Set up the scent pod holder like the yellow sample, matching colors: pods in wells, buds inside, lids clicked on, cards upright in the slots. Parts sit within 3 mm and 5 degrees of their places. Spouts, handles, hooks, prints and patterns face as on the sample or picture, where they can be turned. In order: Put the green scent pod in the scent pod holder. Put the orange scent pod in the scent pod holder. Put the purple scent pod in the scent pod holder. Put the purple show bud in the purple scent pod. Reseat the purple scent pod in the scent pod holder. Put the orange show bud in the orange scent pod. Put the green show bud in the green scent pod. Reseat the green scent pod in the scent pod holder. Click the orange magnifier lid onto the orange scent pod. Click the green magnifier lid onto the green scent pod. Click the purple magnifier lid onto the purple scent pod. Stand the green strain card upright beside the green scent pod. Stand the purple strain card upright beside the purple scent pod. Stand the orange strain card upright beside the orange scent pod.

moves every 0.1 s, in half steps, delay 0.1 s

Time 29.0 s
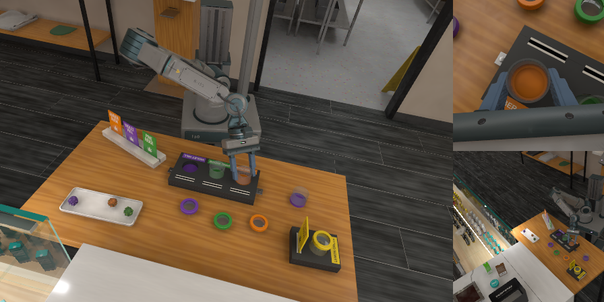C543 R532677410521582446407500464051e441605473

R500512500
R500500500
hold
hold
hold
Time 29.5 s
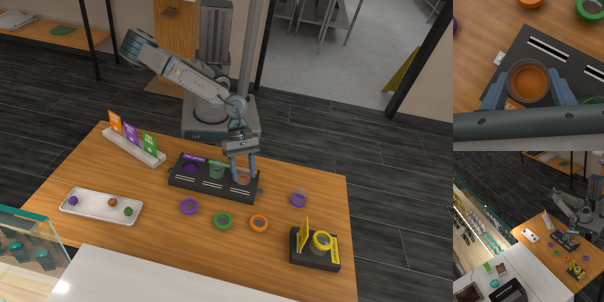C543 R532678410521581446407500464051e441605472

hold
hold
R500500500500500500517
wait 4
R500492500
R500480500
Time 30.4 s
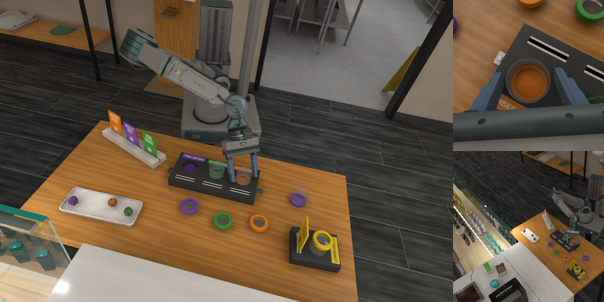C543 R532678410521582446407500464068e441605472

R504464499
R512448499500498500500
R535438491500496500500e521482494
R560436484502494499508e540484473
R583452478502492499500e560486455
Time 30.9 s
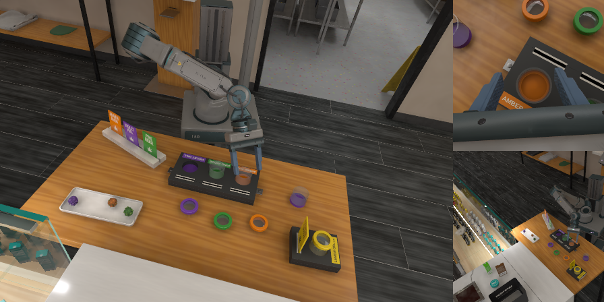C543 R535667409522581446407500463068e444601474

R595472475500490500500e572492443
R600494471500488500500e579500438
R600510471500488500500e580508437
R595524475500490500500e577516440
R587534477500492500500e572524444
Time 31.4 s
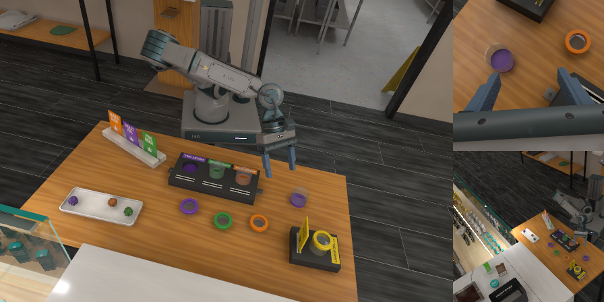C543 R560662402526582450411500454076e462600459

R564538483500494500500
R539536490500496500500
R517526495
R508520498
hold
